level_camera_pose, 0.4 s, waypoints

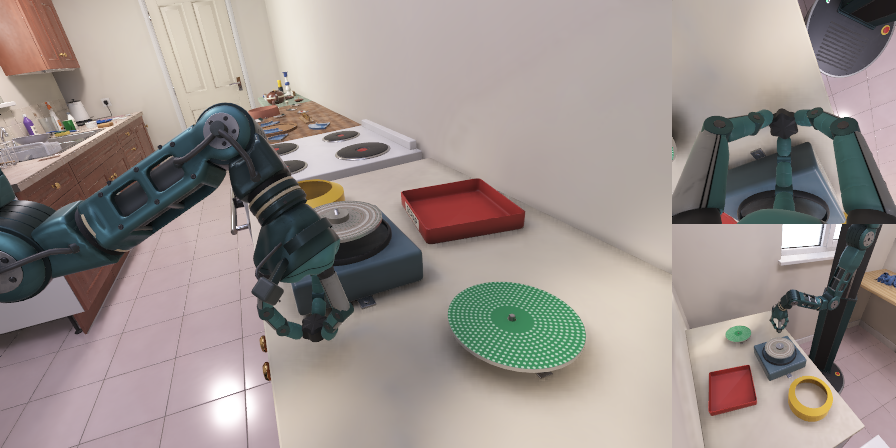R -75 310 351, -1 100 0, -76 -1 65, 29, tips 0 -24 152, 19 11 152, -20 11 152. Base. Camera 1263, -7 45 89, 99 15 0
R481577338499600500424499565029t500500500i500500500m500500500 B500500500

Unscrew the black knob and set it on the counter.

R481585338500600500435500576015t500507498i489495496m510496496
